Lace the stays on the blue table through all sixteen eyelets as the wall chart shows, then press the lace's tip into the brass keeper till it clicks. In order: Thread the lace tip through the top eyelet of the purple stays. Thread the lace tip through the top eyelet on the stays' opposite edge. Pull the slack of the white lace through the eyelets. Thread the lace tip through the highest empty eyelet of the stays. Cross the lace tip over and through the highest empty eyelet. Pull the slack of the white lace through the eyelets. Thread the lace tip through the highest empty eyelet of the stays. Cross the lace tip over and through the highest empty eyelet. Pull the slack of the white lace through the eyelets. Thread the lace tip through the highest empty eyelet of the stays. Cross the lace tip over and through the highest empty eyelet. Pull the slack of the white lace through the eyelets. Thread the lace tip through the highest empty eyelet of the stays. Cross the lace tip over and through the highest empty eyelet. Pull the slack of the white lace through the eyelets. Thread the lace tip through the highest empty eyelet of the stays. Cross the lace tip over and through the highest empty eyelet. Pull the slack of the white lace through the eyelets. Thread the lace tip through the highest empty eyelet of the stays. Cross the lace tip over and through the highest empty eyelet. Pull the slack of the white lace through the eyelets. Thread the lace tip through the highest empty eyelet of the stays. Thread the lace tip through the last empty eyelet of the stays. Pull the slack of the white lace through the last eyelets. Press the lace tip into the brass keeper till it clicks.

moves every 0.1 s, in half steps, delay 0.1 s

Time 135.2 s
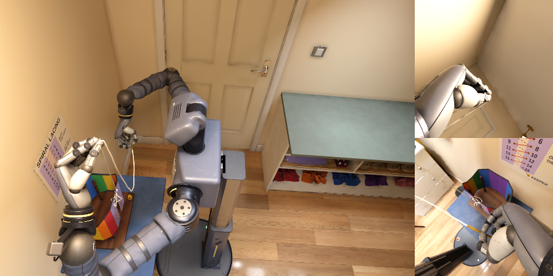C552 R439777447559571461420545461000t518538607i519552608m507544567r490542559l479540554e476755542 L455625339559447562581533451000t513456625i521448626m504452626r488453622l473451610e439741298

R504416387500456510500r500500498e352482398 L554410410530488488500
R506416388500456510500m500500498l500501499e368462390 L557410410528486486500
R506416388499458507500t500503499i500496497m500500499 L557410413529486485500
R507416389499458507500t500502499i500497497m500500501r500500501l501500501e405436378 L556410414529486485500
R507422396498460509500m499500502r500500502 L554414418528488486500
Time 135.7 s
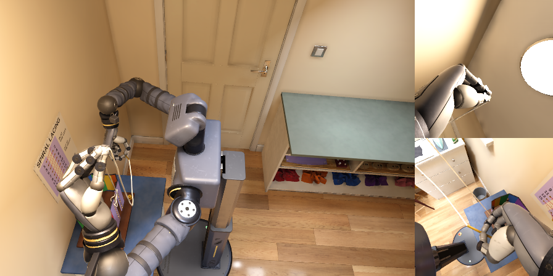C552 R439755418564576487438540433000t518538607i519552608m507544565r490542558l478541552e438750515 L468601316544426551590532469000t512456625i521449626m504451627r488453622l473451610e455725287

R506450434499476507500 L539442444519492492500
R507482475499492502500i501496498m500500502l500499501 L520478478
hold
hold
hold
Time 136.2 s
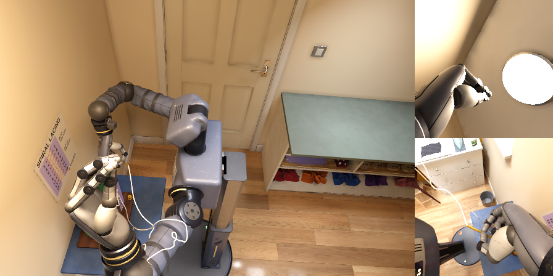C552 R441747407562578496447538424000t518537606i519552608m507544568r490542560l479540554e428741498 L475591305538419545592531477000t512454624i521452625m504449627r488453622l473451610e463716284

Lt503503500i500498500m500500498r500496500l500496500
L500500497
R501498496 L500500497
R498498499 L496500502t503499499m500502499
R496500505 Li500501500
